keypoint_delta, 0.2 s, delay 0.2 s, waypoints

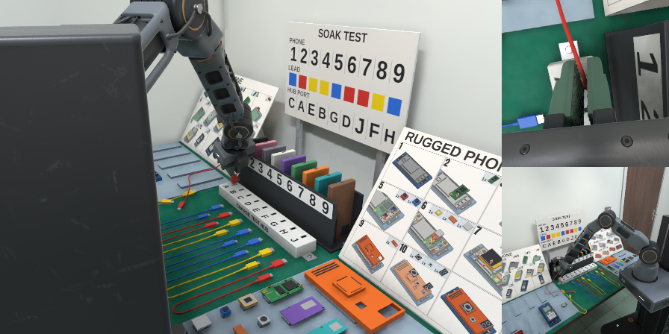R -51 426 992, -11 85 52, 84 -21 51, 8. Base. Camera 1307, 0 39 92, 100 0 0

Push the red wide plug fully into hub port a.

R502513502495500498503498502 B500500500
